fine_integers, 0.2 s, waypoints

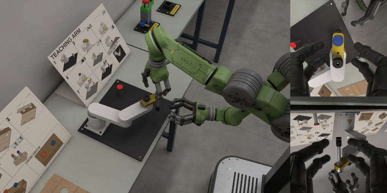R 524 30 82, 98 19 0, -19 98 0, 34, tips 18 -25 147, 18 25 146, -18 25 146, -18 -26 146. L 597 57 235, 0 0 -100, -76 65 0, 55, tips 19 36 146, 18 -36 146, -18 -36 147, -18 35 147. Base. Camera 417 774 1155, 18 -58 -80, -95 -30 0
52405,3018,8197,-1462,15662,1483,3426,1827,-2512,14661,1842,2515,14630,-1842,2514,14645,-1842,-2561,14625,59748,5660,23521,-13203,28500,-37,5545,1864,3580,14640,1842,-3565,14627,-1842,-3554,14652,-1842,3514,14675,0,0,0

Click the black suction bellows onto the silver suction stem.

52402,3093,8216,-1456,15619,1489,3486,1837,-2564,14652,1842,2527,14624,-1842,2474,14637,-1842,-2559,14611,59839,5682,23465,-13205,28503,-41,5576,1865,3542,14626,1842,-3563,14624,-1842,-3592,14661,-1842,3550,14679,8,-5,0
